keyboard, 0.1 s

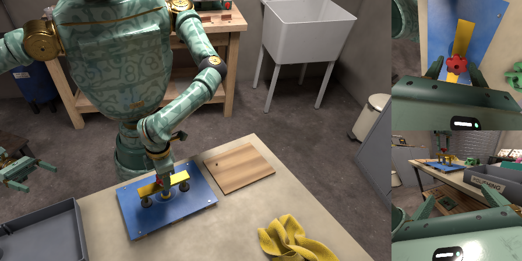R -561 743 547, 94 7 -34, -31 -28 -91, 110. L -113 666 489, 0 100 1, 44 1 -90, 60. Base. Camera 1586, -1 69 73, 100 2 0

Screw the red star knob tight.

L> q3
